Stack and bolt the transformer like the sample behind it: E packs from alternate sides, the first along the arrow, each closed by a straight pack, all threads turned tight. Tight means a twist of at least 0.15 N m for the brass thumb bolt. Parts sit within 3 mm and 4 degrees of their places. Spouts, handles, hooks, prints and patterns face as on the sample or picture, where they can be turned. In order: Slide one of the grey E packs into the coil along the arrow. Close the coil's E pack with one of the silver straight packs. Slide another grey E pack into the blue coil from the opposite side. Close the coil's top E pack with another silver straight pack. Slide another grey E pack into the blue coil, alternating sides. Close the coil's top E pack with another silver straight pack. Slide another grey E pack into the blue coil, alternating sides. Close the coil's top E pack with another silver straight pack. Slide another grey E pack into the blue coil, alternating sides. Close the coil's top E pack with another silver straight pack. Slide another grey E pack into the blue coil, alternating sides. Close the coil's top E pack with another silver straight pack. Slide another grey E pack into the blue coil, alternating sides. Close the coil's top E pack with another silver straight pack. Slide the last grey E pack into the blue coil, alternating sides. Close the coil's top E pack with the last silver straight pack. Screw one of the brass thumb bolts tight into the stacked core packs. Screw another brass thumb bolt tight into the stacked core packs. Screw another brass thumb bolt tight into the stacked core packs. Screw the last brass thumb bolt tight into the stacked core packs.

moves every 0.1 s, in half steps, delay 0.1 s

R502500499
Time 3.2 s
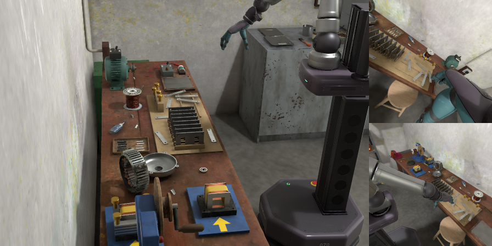C527 R564672782500600500400500495096t515488623i521606624m504606625r487607622l472604602e660569768

B502502500
B506508499
B511516497
B517525496
B523532495
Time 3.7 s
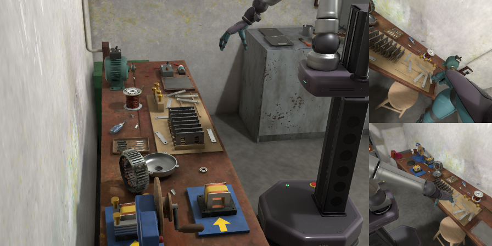C527 R561672779500600500400500496096t515488623i521606624m504606625r487607622l472604602e658569764

B528538494
B532544492
B535548492
R499498498 B537552491
B539554491
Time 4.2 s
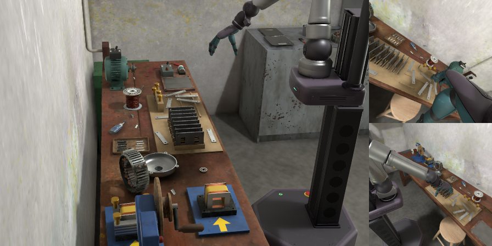C527 R546672758500600500400500498096t515488623i521606624m504606625r487607622l472604602e644569743

B540555491
B540555491
B539554491
B537552491
B534548492
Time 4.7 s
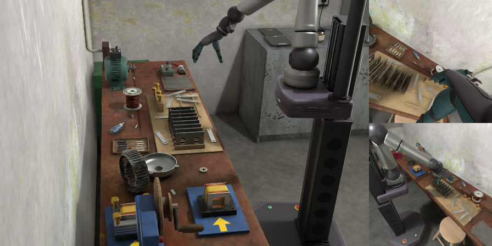C527 R527672731500600500400500502096t515488623i521606624m504606625r487607622l472604602e624568713

B531543493
B527537494
B523531495
B517524496
B511516497
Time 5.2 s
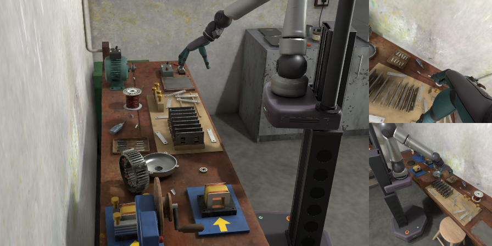C527 R512672713500600500400500504096t515488623i521606624m504606625r487607622l472604602e608568691

B506508499
hold
hold
hold
hold
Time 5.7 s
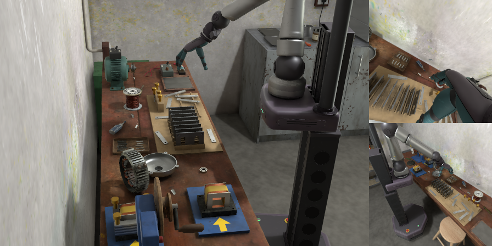C527 R510672711500600500400500504096t515488623i521606624m504606625r487607622l472604602e605568687

hold
hold
Rt500496499i500505498m500502499r500501500
Rt500488495i500514493m500509495r500506497l500502498
Rt499482489i500519488m500515490r500512493l499509494
Rt501481486i500518486m500516488r500519486l499513490
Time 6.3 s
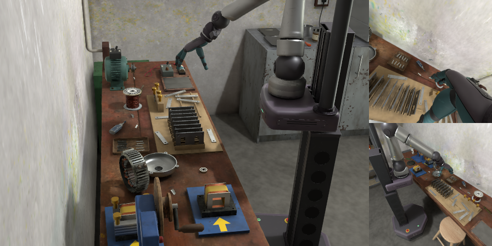C527 R510672711500600500400500504096t515483621i521611622m504609624r487609621l472605602e605568687

Rt500487489i500512489m500515489r500514489l497519483
Rt498494493i500506493m500510492l498513487
Rt497498497r500506495
Rt500499499l500503496
R500502500t502504504i500496504m500495504r500496504l502495505
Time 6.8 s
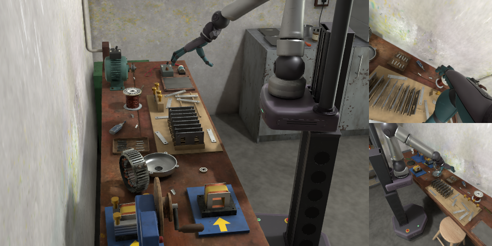C527 R510672711500600500400500504096t513464607i521629607m504630609r487628607l469624585e605568687

R497514503r500495504
R493530510500498500500t501504504i500495504m500495504r500495504l501496504
R485558520500494500500t500503503i500495504m500496504r500496503
R478580530496490500500t500503502i500496503m500496503
R476592535477486502500t500503502
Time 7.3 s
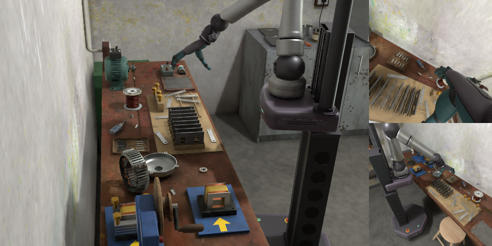C527 R509677713500600500400500503096t515469612i521624612m504624613r487624610l472616593e602571693

R477586537458486504500i500498501m500499500
R483574534443488504500t500511506i500493503m500496501
R486560531435488503500t500501501i500498501m500500501
R486554526433490502500t500509505i500495503m500497502
R488554526432490500500t500496498i500504499m500502500
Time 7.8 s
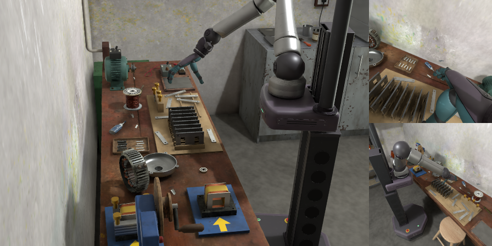C527 R504695719500595468400498493096t515477617i521617616m504620616r487622612l472616594e600595725

R488556526431490499500t500496497
R486558526431490499500i500504498
R484560527431490499500
R486562531433490498500
R485562535432488496500
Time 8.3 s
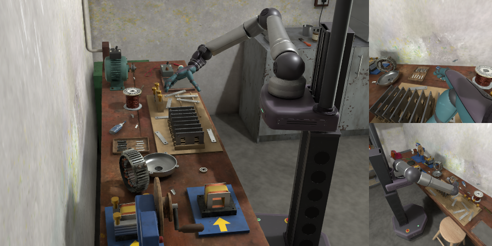C527 R500706724505565425401494487096t515474614i521621615m504621616r487622612l472616594e594629742

R486560542437490496500
R490550540447492496500
R496536535463494497500
R501518522479496498500
R502506510491498500500
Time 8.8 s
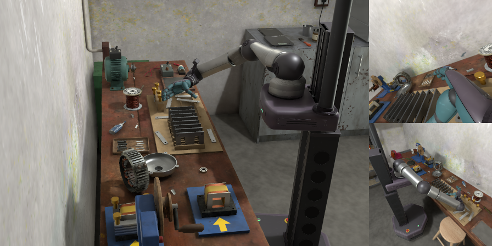C527 R497717731513526404402491484096t515474614i521621615m504621616r487622612l472616593e577664740

hold
hold
R501498497
hold
hold
R503498497
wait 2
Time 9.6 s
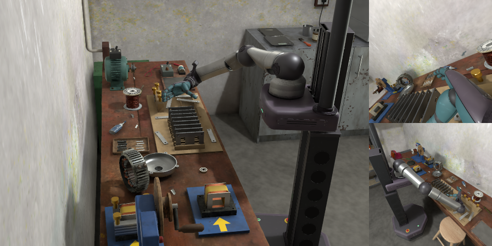C527 R497718733514522404402490484096t515474614i521621615m504621616r487622612l472616593e575668739

hold
R503504488t500499500i500499500m500499500r500499501l500502498
R505514478
R508528461
R511538451500498500500
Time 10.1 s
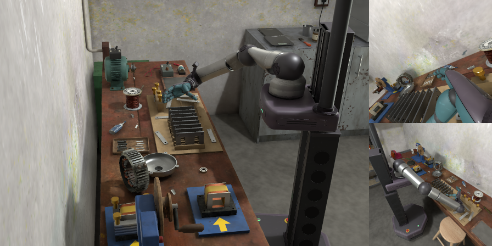C527 R498720730514522404402490483096t515473614i521620615m504621616r487621613l472616593e576667739

R510548449
R507552457t500501500
R505544473
R502530486
R502514495
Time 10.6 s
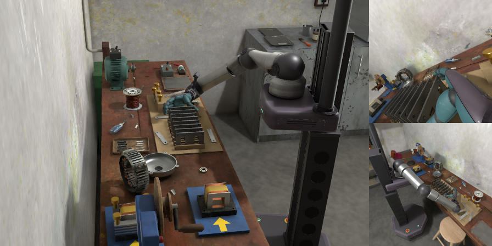C527 R499730722515522404402490483096t515474615i521620615m504621616r487621613l472616593e577671739

hold
hold
Rt500502502i500496503m500495504r500494504l500495504
Rt500511507i500490507m500489508r500489507
Ri500490507r500495503l499495504
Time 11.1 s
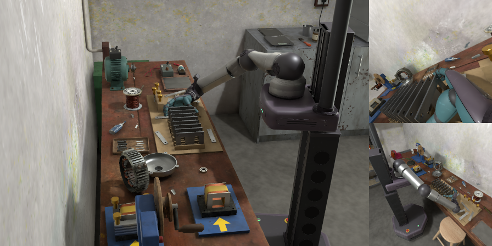C527 R499731721515522404402490483096t515475616i521618616m504618618r488617615l473612597e577672738

Rt500504502i500501499m500503498l499502499
Rt500505501i500499499m500506495
Rt501502500
Rt501504501i500493503m500497501r500496502l500498501
R501498502t501506502
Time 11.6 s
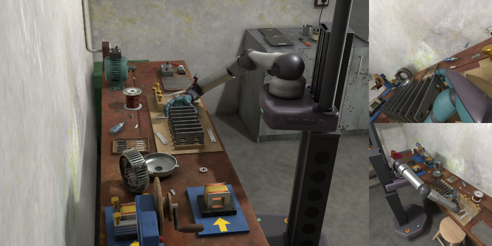C527 R499731721515522404402490483096t514479618i521617617m504617618r487614617l472611598e577672738

R502496504t501507502i500493503r500497502
R501486502t500508503i500494503m500498501
R502478499t500508503i500493503
R502478499t501508503i500492503
Rt503509503i501490504m500498501r500497501l499502498
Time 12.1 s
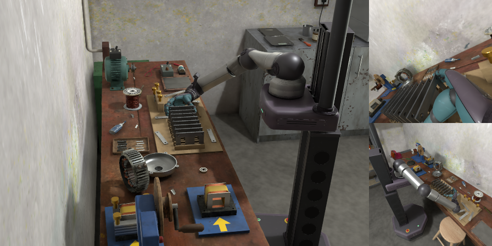C527 R499729722515522404402490483096t513483619i520616618m504612621r487612619l473605602e577671739

hold
R502496499502498499500
Rt501507502r500496501
R502494499
R502486499
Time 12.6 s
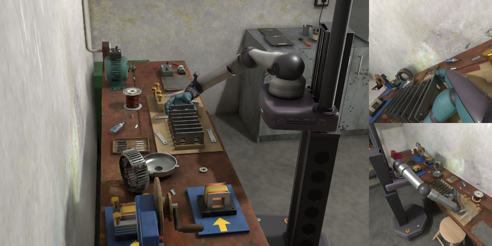C527 R499729722515523404402491482096t515483620i520616618m504612621r487611619l473604602e577670739

R502474499
R502452499t500506501i501491504
R502432499
R502416499501500502500i501490504
R501414497
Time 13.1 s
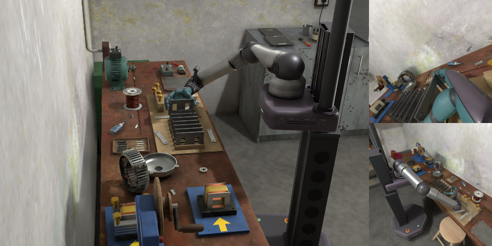C527 R499720722515523404402491482096t515484620i520616618m504612621r487611619l473604602e580664741

R501430497
R500450496
R501468488507500501500
R501478478516500501500e522464505
R501488464526500504500t500505501r501495502e522454505
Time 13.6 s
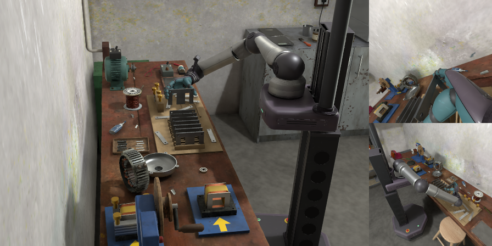C527 R499708721515525404402490482096t515484620i521616618m504612621r487611619l473604602e583653743

R500496452534500506500e523442503
R499504445541500508500
R500508443543500507500
R502514446545500508500i501490504m500498500r500494502
R503516454545500508500
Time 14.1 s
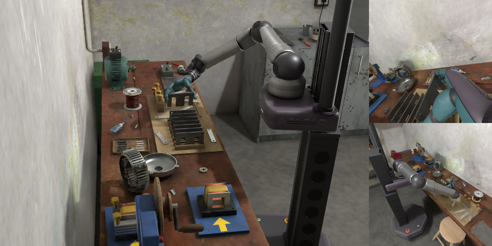C527 R499709711514551415403491479096t515483619i521616618m504612621r487611620l473605602e588641743

R506516464545500508500
R506516471545500508500
R505516473545500508500
R504514476545500508500
R503514479545500508500
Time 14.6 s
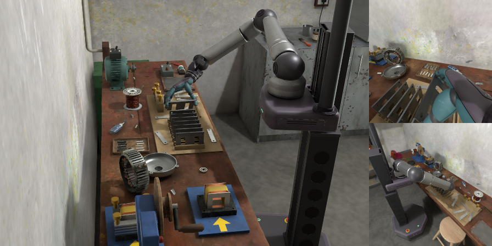C527 R499715704510577437403493476096t515483619i521615618m504611621r487610620l473605602e591627741

R503512479545500508500
R504514480545500506500
R505514482545500506500
R504516485545502508500
R504516485545500508500t498506502r501494502
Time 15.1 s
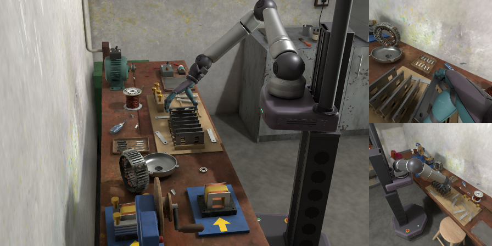C527 R500720702505594467403497475096t516483619i521615618m504611621r487610620l472605602e588615736

R505518487545500508500
R503518488545500508500
R503520488545500508500i501491504m499499501r500495501
R502518490544500509500
R501518493543500507500
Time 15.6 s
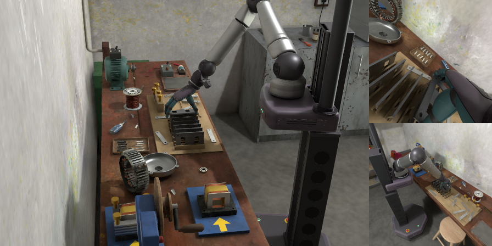C527 R500725700499600501403499475096t516482620i521616618m504611622r488610620l472605602e578603727

R503518497538500507500t498505501i500493503m500499500r500496501
R502510499526500504500t499502500i500498501r500499501l500501500
R502504499514500502500t500499499i500501499m500501499r500501500
Rt499497498i500503498m500504498r500503498l500503498
Rt502495498i500503497m500504497r500504497l500504497
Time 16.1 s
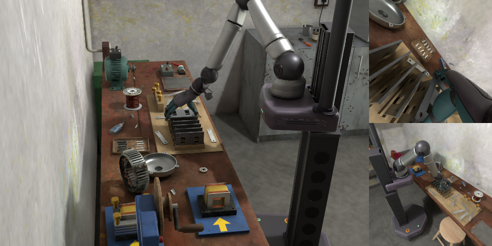C527 R500728701495597522403501475096t516481619i521618617m504612621r488612620l472606601e565598717

Rt501497499l500503498
Rt498497499i500501500m500503499r500506496l500505496
Rt496498499i500498502m500503499l500507494
R502496499l500505496
R502488499t498499499
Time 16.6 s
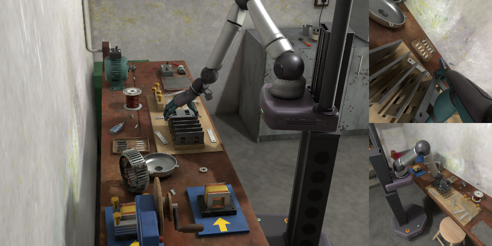C527 R500728700495597522403501475096t514476617i521619616m504617618r488619614l473612596e565598716

R504476498t501499499m500501500
R504462498t502500499
R502456499
R502466499t501500500
hold
